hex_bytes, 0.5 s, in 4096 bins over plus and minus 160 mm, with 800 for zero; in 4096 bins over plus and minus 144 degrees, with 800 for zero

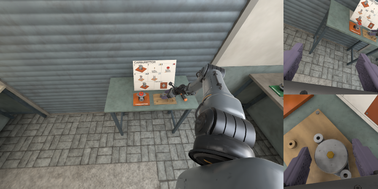R 223 822 637, -58 76 31, 48 0 88, 72. L -453 364 -135, 12 53 84, 95 -30 4, 94. Base. Head -65 52. Camera 863, 0 79 62, 100 0 0

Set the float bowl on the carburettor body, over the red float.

8168047E9800800800771800800800800800800000800800800800800
